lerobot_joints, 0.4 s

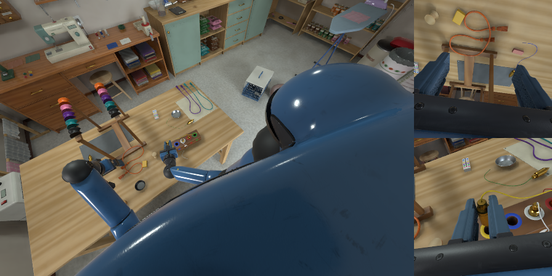R joints -40 3 71 -77 -56 -83, 547 -61 132, 89 -31 -34, -33 -95 0, 19. L joints 2 4 123 1 -106 -2, 496 230 284, 35 0 -94, 0 100 0, 94. Torso joints 830. Camera 83 -38 937, 38 -28 -88, -59 -81 0
{"right_j1.pos": -39.7, "right_j2.pos": 2.8, "right_j3.pos": 70.7, "right_j4.pos": -76.8, "right_j5.pos": -55.8, "right_j6.pos": -83.4, "right_grip.pos": 20, "left_j1.pos": 2.5, "left_j2.pos": 3.9, "left_j3.pos": 122.5, "left_j4.pos": 0.9, "left_j5.pos": -106.2, "left_j6.pos": -2.2, "left_grip.pos": 100, "t1.pos": 830.0}

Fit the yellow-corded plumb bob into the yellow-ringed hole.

{"right_j1.pos": -39.5, "right_j2.pos": 3.9, "right_j3.pos": 67.1, "right_j4.pos": -78.4, "right_j5.pos": -55.1, "right_j6.pos": -80.6, "right_grip.pos": 0, "left_j1.pos": 2.5, "left_j2.pos": 3.9, "left_j3.pos": 122.5, "left_j4.pos": 1.0, "left_j5.pos": -106.2, "left_j6.pos": -2.3, "left_grip.pos": 100, "t1.pos": 830.0}
